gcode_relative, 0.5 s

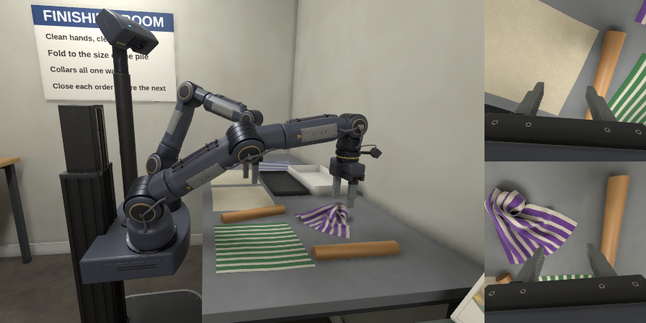R 644 -286 118, 0 0 -100, 1 -100 0, 64. L 411 -26 118, 0 0 -100, 25 -97 0, 64. Base. Camera 203 -960 401, 18 96 -22, 98 -18 1

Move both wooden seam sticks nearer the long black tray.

T1 G91 G1 X-0.1 Y0.7 Z0.2
T2 G91 G1 X0.0 Y0.7 Z0.0
M100 (base) -3.3 -76.6 -2.6
